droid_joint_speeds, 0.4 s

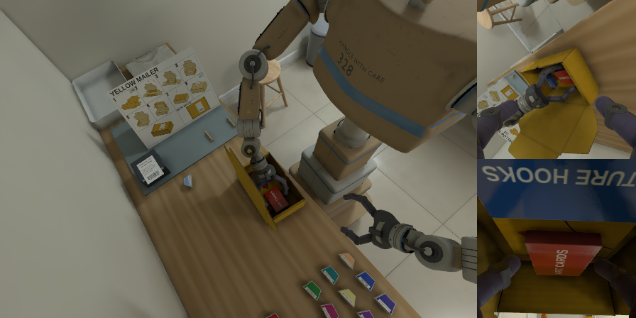R joints 65 2 -120 53 -15 19 -28, 401 50 36, -1 67 -74, -100 -1 0, 76, tips 0 -46 146, 0 47 146. L joints 84 83 -105 126 -37 15 16, 293 252 230, 14 -70 -70, 49 66 -57, 80, tips 0 49 147, 0 -48 147. Torso joints 619. Base. Camera 588 302 950, -14 -46 -88, -87 49 -11

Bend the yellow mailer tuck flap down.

[0.41, 0.23, 0.03, 0.69, -0.10, -0.24, 0.27, 0.45, 0.000, 0.000, 0.000, 0.000, -0.012, 0.000, -0.01, 0.00, 0.00, 0.00, 0.01, 0.00, -0.01, 0.37, 0.000, 0.000, 0.000, 0.000, 0.000, 0.000, 0.002, 0.000, 0.000, 0.000]
